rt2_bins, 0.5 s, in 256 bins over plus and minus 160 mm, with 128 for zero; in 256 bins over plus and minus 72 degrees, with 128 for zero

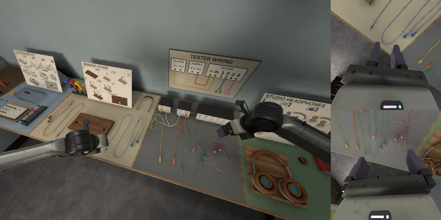R 443 -297 268, 14 13 -98, 14 -98 -11, 94. L 423 322 179, 30 7 -95, 26 -97 1, 30. Base. Head 0 54. Camera 233 0 736, 58 0 -81, 0 -100 0

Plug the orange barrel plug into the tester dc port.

0 115 203 93 108 124 223 0 128 128 128 128 128 128 174 128 128 128 128 128
